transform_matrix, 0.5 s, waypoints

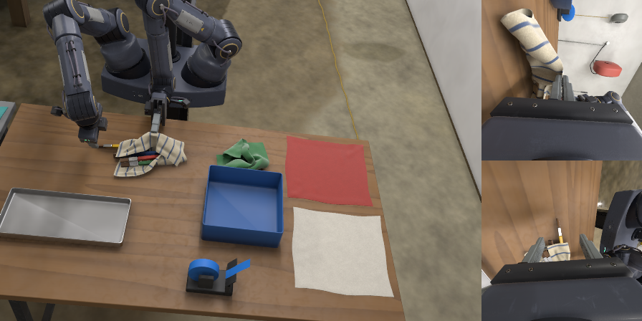R 504 -157 114, -47 0 -88, -88 0 47, 70. L 437 9 83, 100 -1 -9, 9 0 100, 2. Base. Camera 1624 181 1248, -68 7 -73, -3 99 12
right matrix: 0.001 -0.884 -0.467 0.504 -1.000 -0.002 0.003 -0.157 -0.003 0.467 -0.884 0.114; gripper: 0.070
left matrix: 0.006 0.087 0.996 0.437 1.000 -0.003 -0.006 0.009 0.002 0.996 -0.088 0.083; gripper: 0.002
base: 0.000 0.000 0.000

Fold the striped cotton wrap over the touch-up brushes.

right matrix: 0.001 -0.884 -0.467 0.504 -1.000 -0.002 0.002 -0.157 -0.003 0.467 -0.884 0.114
left matrix: 0.005 0.182 0.983 0.434 1.000 0.001 -0.005 0.009 -0.002 0.983 -0.182 0.081; gripper: 0.003
